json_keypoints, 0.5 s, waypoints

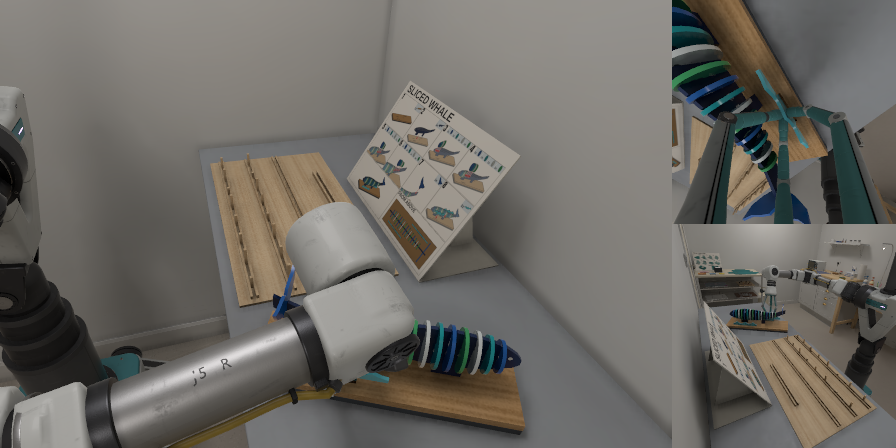R 532 -438 907, 14 25 -96, -99 1 -14, 2, tips 0 -7 198, 10 4 199, -4 1 198. Base. Camera 386 -779 1429, 29 76 -59, 95 -32 5
{"arm": {"points": [515.4, -468.0, 1022.3, 542.8, -437.8, 908.9, 521.4, -437.7, 905.8], "thumb": [0.0, -6.8, 197.6], "index": [9.8, 4.5, 199.2], "middle": [-3.9, 1.2, 198.2]}, "base": [0.0, 0.0, 0.000]}

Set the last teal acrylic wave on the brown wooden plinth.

{"arm": {"points": [515.6, -468.8, 1016.4, 541.7, -439.6, 902.6, 521.9, -439.4, 899.8], "thumb": [0.0, -1.6, 195.7], "index": [-2.6, -1.6, 194.2], "middle": [6.1, -3.1, 194.2]}, "base": [-0.1, 0.2, 0.000]}
